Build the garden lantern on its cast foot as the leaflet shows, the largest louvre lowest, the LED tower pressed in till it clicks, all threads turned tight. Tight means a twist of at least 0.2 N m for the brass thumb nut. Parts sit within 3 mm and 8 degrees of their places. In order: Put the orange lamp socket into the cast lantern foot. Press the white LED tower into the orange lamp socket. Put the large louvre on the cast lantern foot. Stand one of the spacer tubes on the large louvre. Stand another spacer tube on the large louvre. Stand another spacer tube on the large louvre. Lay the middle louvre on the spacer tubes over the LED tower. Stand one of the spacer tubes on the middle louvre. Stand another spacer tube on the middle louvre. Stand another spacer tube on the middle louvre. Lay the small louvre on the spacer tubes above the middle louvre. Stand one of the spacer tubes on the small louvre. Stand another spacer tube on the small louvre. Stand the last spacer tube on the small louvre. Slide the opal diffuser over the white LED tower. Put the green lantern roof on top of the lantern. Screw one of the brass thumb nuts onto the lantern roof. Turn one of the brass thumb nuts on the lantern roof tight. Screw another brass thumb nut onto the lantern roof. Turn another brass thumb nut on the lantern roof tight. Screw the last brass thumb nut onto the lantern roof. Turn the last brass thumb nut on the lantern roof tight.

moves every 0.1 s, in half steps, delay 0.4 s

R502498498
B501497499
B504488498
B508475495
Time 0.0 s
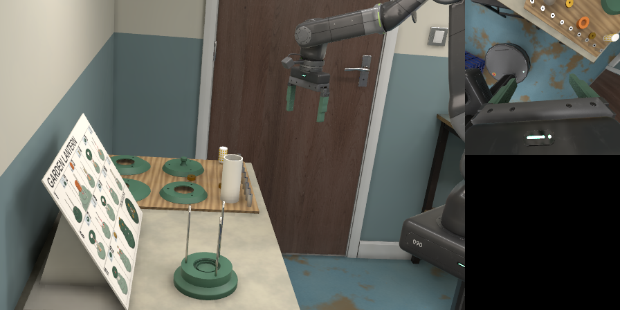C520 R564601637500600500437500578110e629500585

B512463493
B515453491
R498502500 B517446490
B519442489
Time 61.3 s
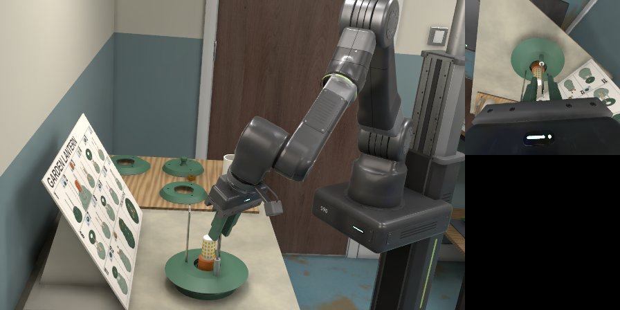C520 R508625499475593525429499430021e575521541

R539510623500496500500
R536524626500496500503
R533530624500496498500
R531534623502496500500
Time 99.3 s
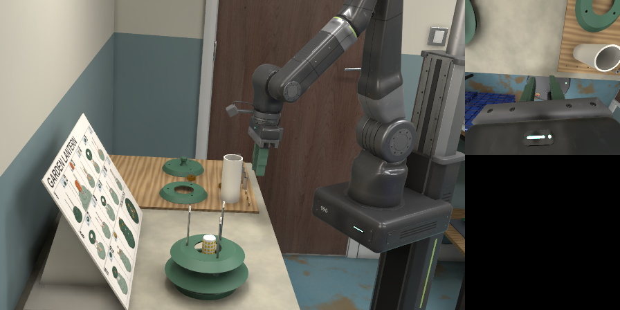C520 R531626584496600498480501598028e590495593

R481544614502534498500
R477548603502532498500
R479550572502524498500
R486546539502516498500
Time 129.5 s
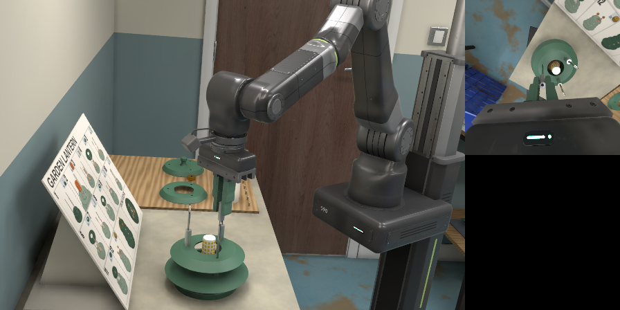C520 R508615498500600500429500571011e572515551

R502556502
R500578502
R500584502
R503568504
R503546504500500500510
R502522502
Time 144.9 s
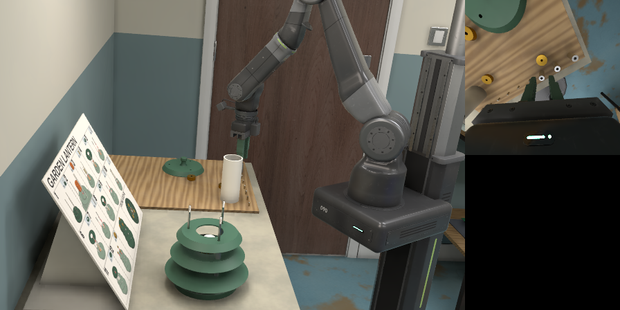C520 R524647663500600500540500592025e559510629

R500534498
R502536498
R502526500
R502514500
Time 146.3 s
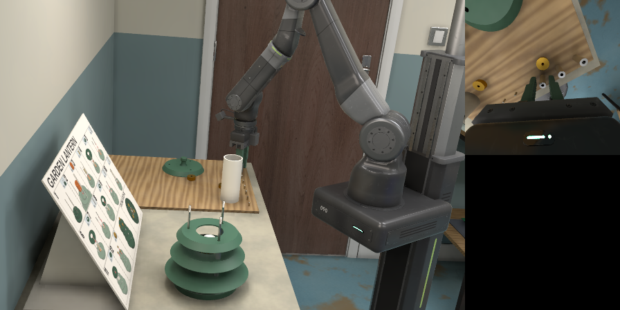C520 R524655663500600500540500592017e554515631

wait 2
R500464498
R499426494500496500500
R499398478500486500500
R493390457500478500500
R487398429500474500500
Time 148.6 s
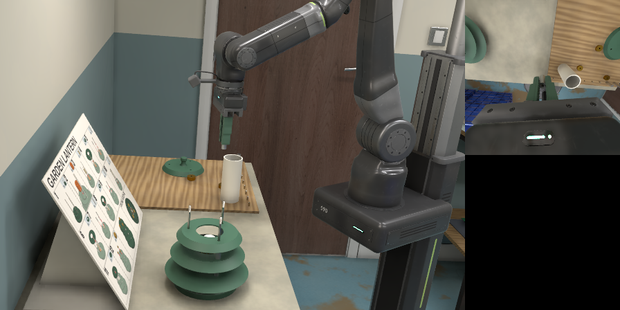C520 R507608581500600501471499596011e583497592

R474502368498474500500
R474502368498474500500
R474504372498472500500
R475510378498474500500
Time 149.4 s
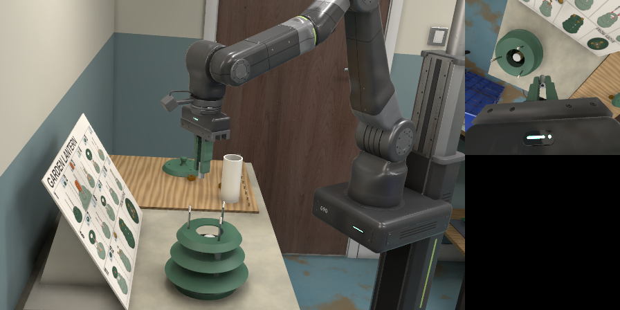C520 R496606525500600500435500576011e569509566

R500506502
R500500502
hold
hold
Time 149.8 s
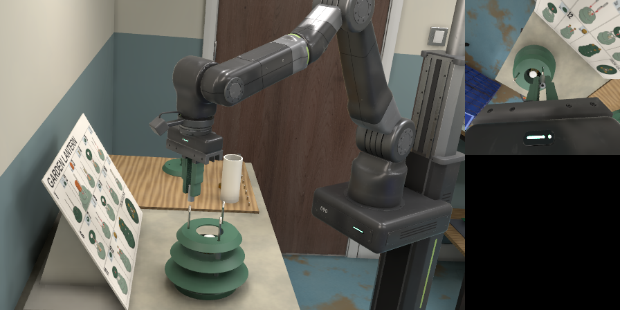C520 R492612508500600500426500567011e564517555

hold
R501498504
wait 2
R502498502
hold
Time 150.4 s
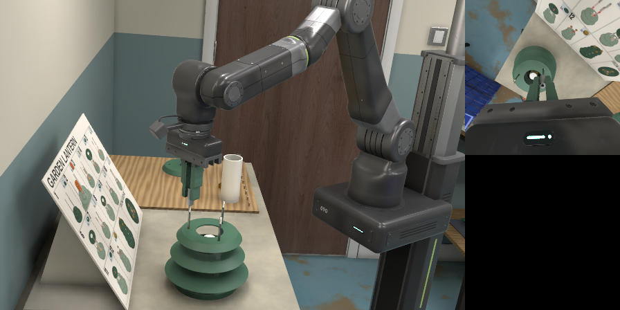C520 R492613508500600500426500567011e564518555

hold
R500502502
R500506502
R502508502
R502508502
hold
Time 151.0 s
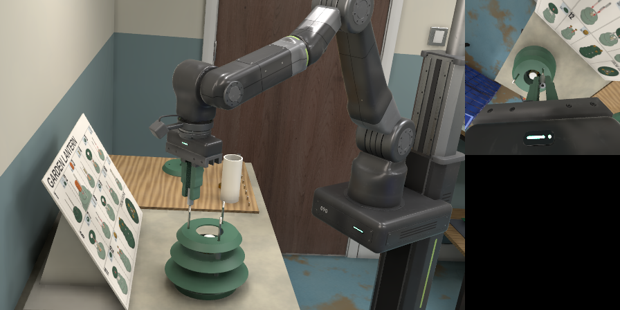C520 R492613508500600500426500567011e564517555

R502502502
hold
hold
R502516502
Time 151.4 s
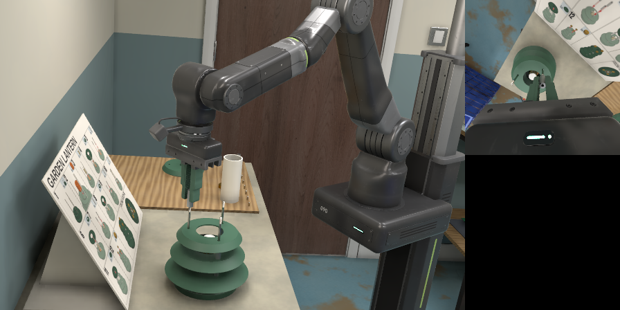C520 R492614508500600500426500567011e563518554

R502534502
R500546502
R500546502
R502534502
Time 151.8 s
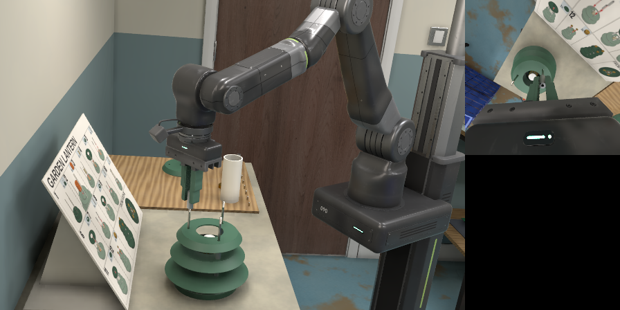C520 R492615508500600500426500567011e563518554

R502522502500500502510
hold
hold
hold
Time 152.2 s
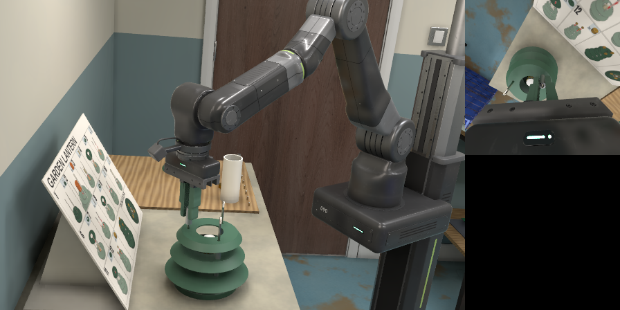C520 R492625509501600500426500567011e561521552

hold
hold
R502470502
R503442504
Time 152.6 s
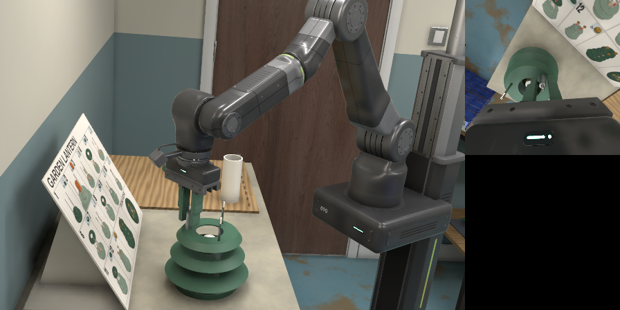C520 R492627509500600500426500567021e560522551

R505436519500502500500
R509448543500504500500
R514466579500508500500
R521482610500512500500
R525494626500512500500
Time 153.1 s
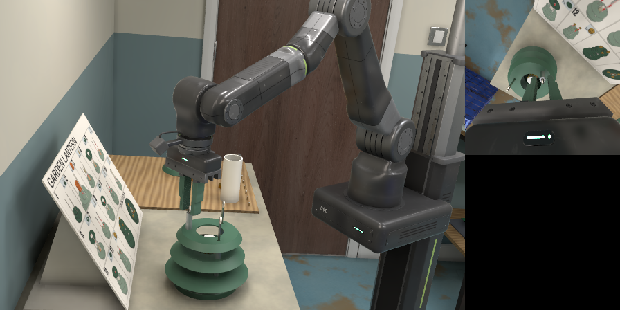C520 R492619509500600500426500567021e562519553

R526500626500512498500
R526502626500514498500
R524504626502514500500
R525504626502512500500
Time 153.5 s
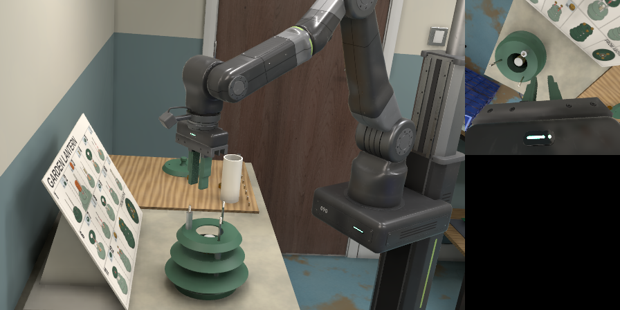C520 R496613528499600500431500572021e567511564

R525506624502512500503
R525508626500512500500
R525510626500514500500
R525512626502514500500
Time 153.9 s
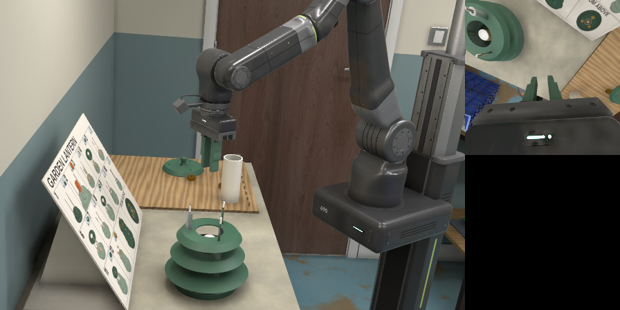C520 R501614555500600500438500578021e573503578

R523512624502512502500
R523514624502512502500
R525516624502512500500
R525518624502512500500
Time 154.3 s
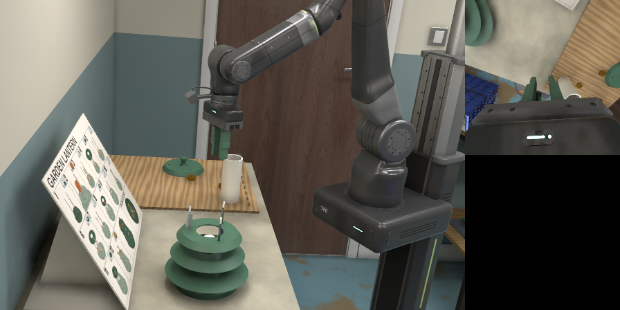C520 R506616582500600499446501584024e577499589

R523518624502514500500
R523520624502514500500
R523524622502512500500
R523528622502512500500
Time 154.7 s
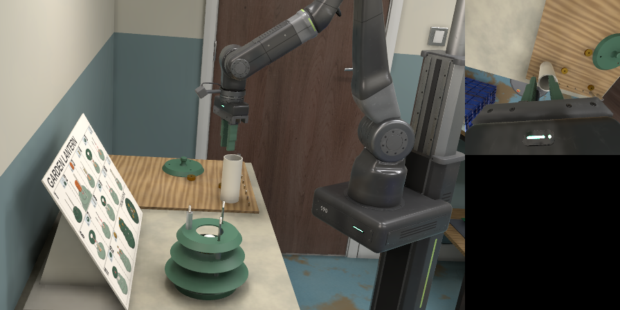C520 R511620609500600499454501589024e578498599

R523530622502512500500
R523536620502514500500
R522544616502514500500
R519556608502512500500
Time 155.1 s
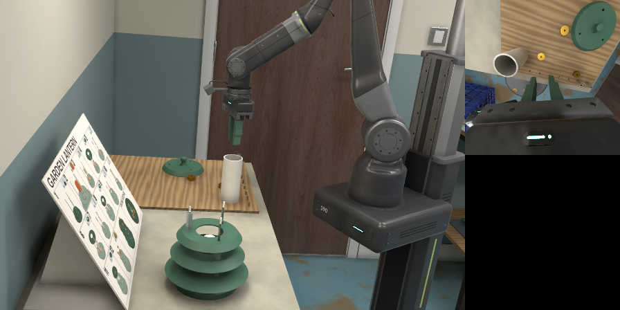C520 R516624636500600499463501593024e576499608

R517568595502512500500
R511568561502508500500
R504558528502506500500
R499534508
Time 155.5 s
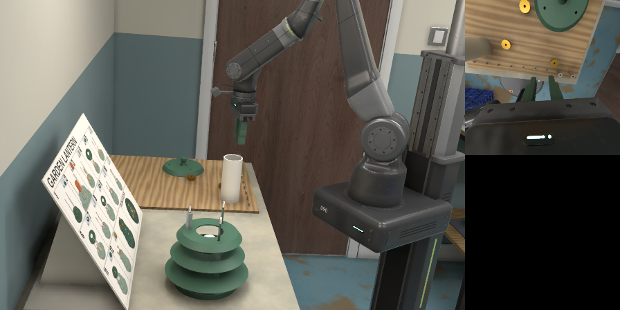C520 R521633662500600499473501596024e569503622

R500512502
R500500500502500502500
hold
hold
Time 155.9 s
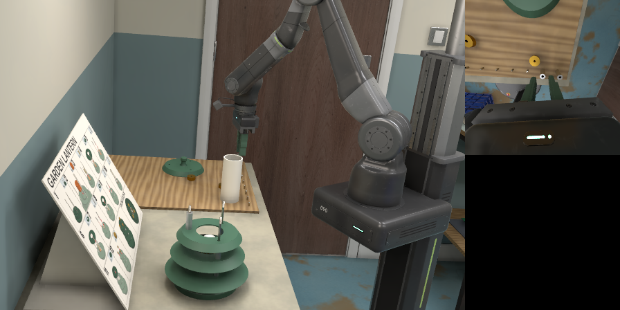C520 R523647673500600499479501598024e560511634

R502500498
hold
R502508498
R500524498
R500534498
R500532498
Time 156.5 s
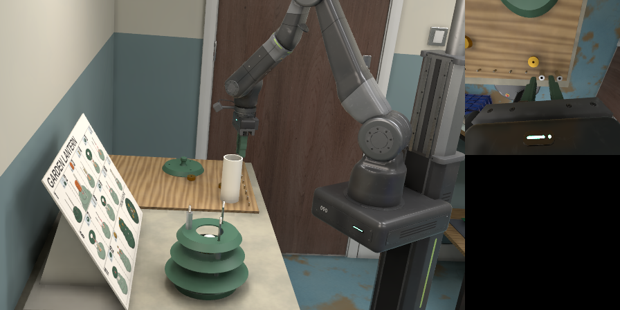C520 R523647673500600500479500598024e559512634

R502522498
hold
hold
R502498500500500500482
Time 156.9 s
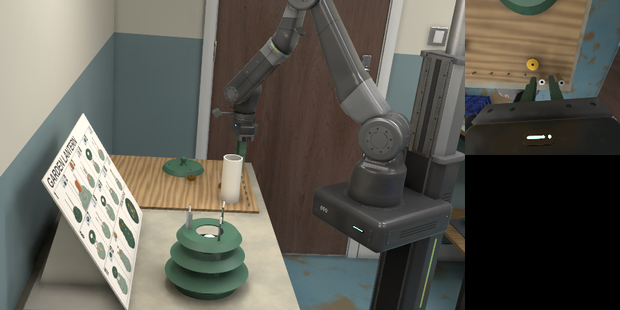C520 R523653673500600500479500598024e556515636

hold
hold
hold
hold
hold
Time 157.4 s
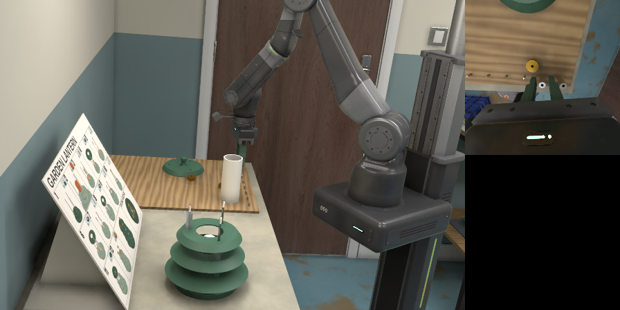C520 R523655673500600500479500598024e554516637

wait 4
R499500496
hold
R502500498
hold
hold
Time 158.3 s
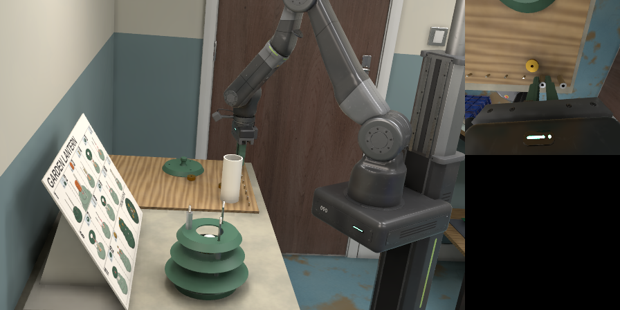C520 R523655673500600500479500598012e554516637

R502464498500498500500
R501426494500496500500
R500398476500486500500
R497390452500476500500
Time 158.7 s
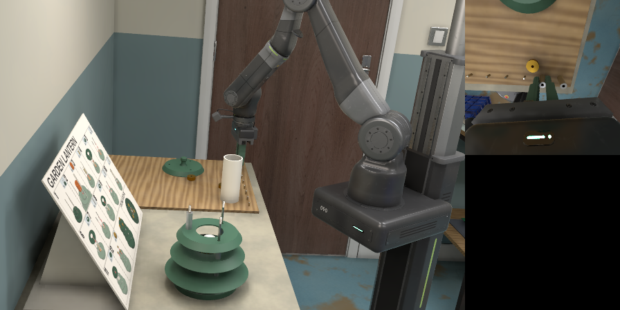C520 R523655673500600500479500598012e554516637

R494400422500472500500
R493418400500472500500
R491434386500470498500
R491446378498470498500
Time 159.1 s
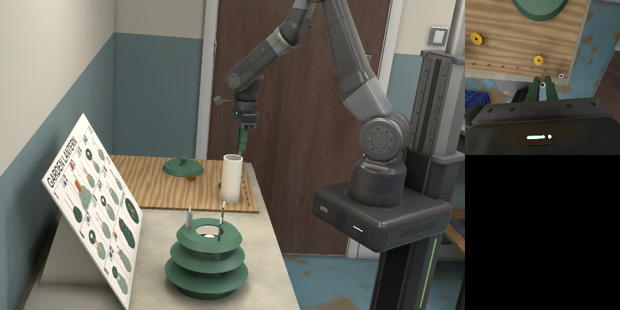C520 R522638669500600500471500596012e562509631

R491456374498472500500
R490464372498472500500
R490470370498470500500
R490472368498470500500
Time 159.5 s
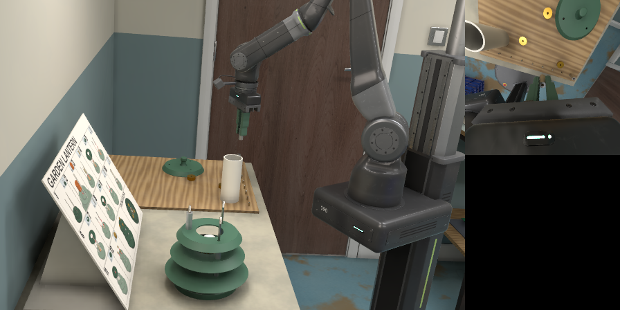C520 R521621647500600501451499587012e577499615

R490476368498472500500
R489480366498472500500
R487482366498470500500
R487484366498470498500
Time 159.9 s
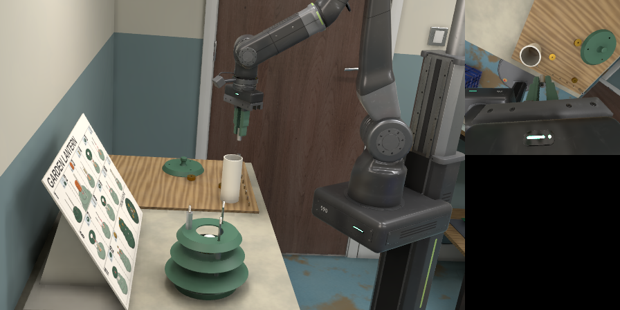C520 R518613616500600501431499573012e588495602

R489488366498472498500
R489490366498472500500
R489492366498472500500
R487494366498470500500
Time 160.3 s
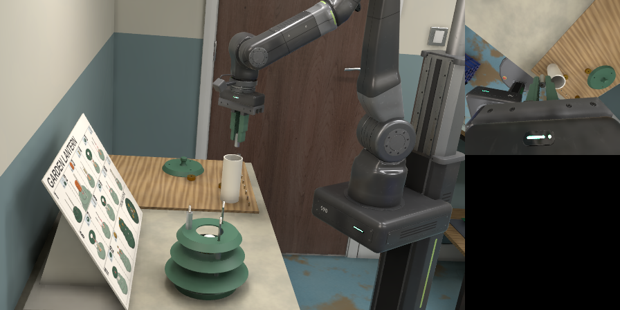C520 R516609591500600501419499558012e590495597

R487496364498470500500
R487498364498472500500
R489498366500472500500
R489500366500470500500
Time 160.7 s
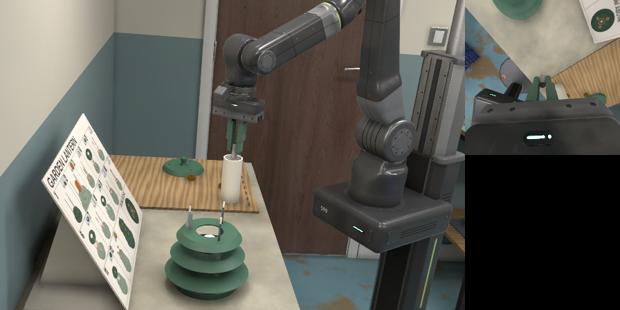C520 R514607563500600501408500540012e587496588

R487504366498470500500
R488506368498472500500
R490510372498472500500
R490516386498474500500
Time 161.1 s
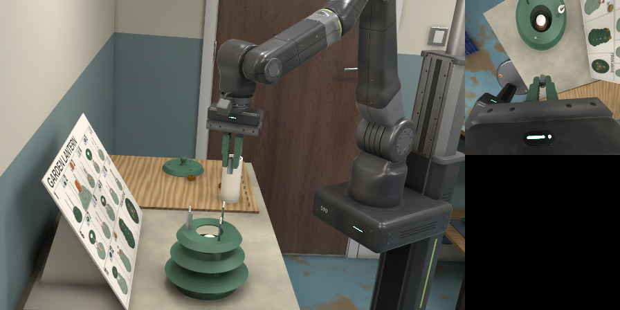C520 R511606534500600501402500519012e582501576

R494526424498484500500
R496532464498492500500
R498522490
hold
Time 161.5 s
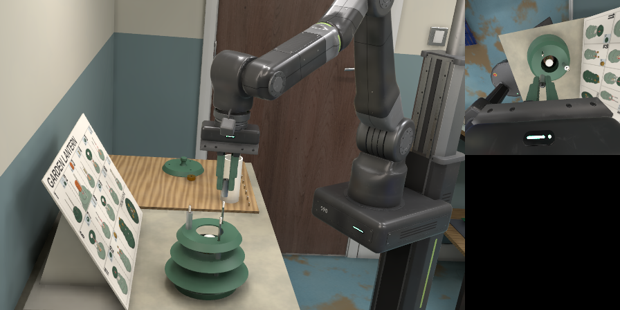C520 R509607505500600501400500497012e576509560

hold
hold
hold
hold
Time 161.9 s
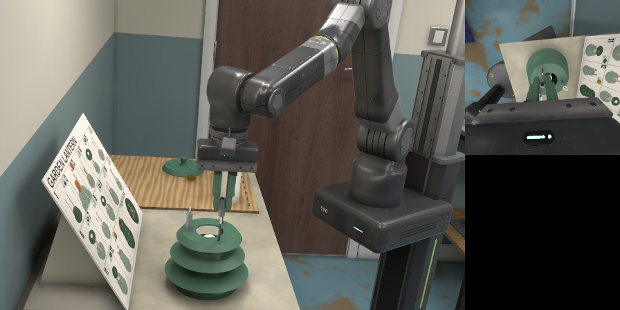C520 R508612498500600500400500491012e573514552

R501498504
hold
R501498504
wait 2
R502504502
R503508504
R501508504
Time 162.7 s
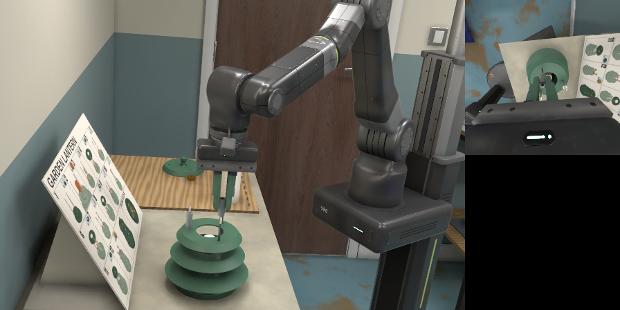C520 R508612498500600500400500491012e572514552

R500506502
hold
hold
hold
hold
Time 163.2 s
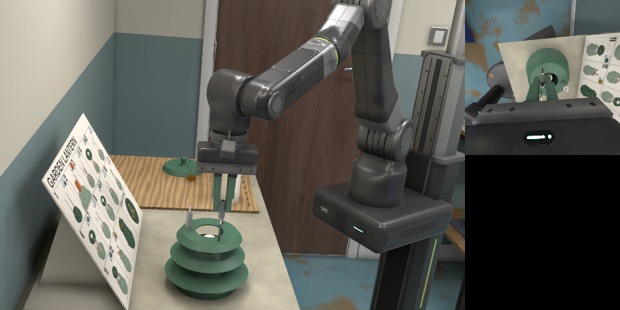C520 R508614498500600500400500491012e572514552

R500518502
R500536502
R500546502
R502544502
R502534502
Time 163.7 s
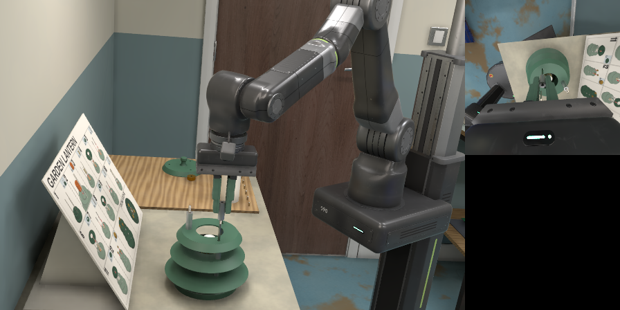C520 R508615498500600500400500491012e572515552

R502520502500500500510
R503510504500500500509
hold
hold
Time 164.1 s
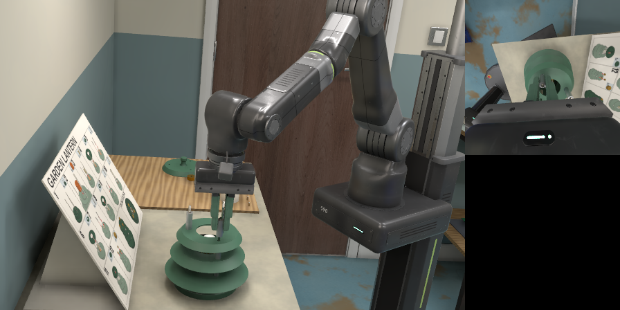C520 R508625498500600500400500492012e570518549

R500500502
hold
hold
hold
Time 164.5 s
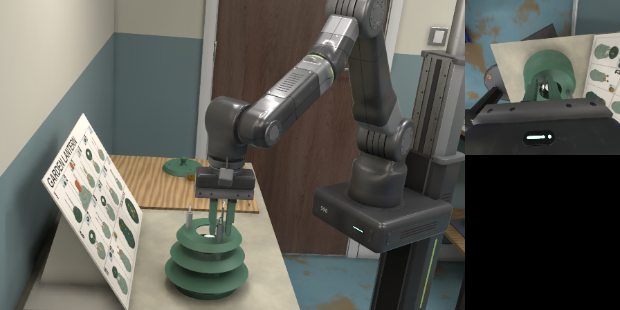C520 R508627498500600500400500491021e569519548

R500468502
R501442506
R504436526500504500500
R506448550500512500500
R507466586500520500500
R510484614500526500500
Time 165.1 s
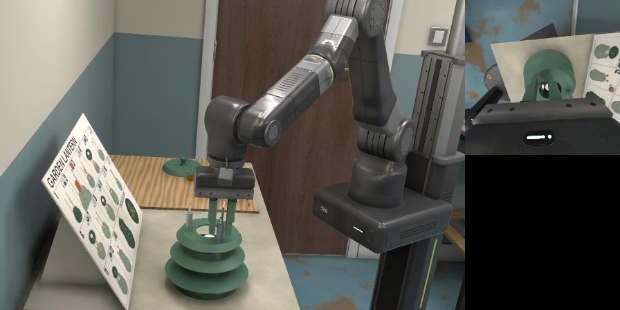C520 R508625498500600500400500491021e570518549

R510494628500528500500
R510498630500528500500
R510502630500528500500
R512504630500528500500
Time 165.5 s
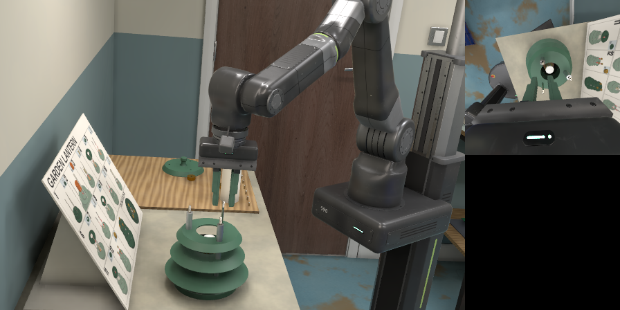C520 R509614509500600500400500500021e574510558

R512504630502528500500
R512504628502530500503
R512506628502530500500
R512508630502528500500
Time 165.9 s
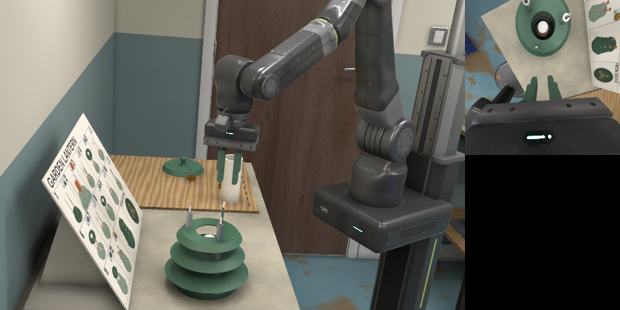C520 R511613537500600499402500521021e578502573

R510510628502528500500
R510510628502528500500
R510512628500528500500
R512512628500528500500
